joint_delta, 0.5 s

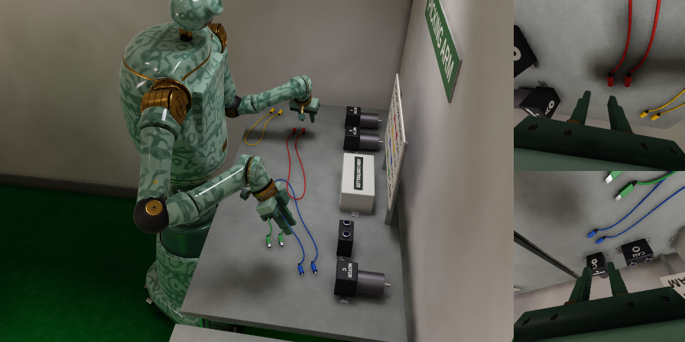R joints 18 67 -31 133 60 -93 89, 420 -334 964, 54 -9 -83, 14 99 -2, 29. L joints 9 11 3 114 40 -140 123, 401 384 882, 14 41 -90, -97 22 -5, 32. Torso joints 380. Base. Camera 522 -1309 1932, -15 77 -62, 98 19 -1

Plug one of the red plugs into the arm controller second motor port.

L518479492432423491594496
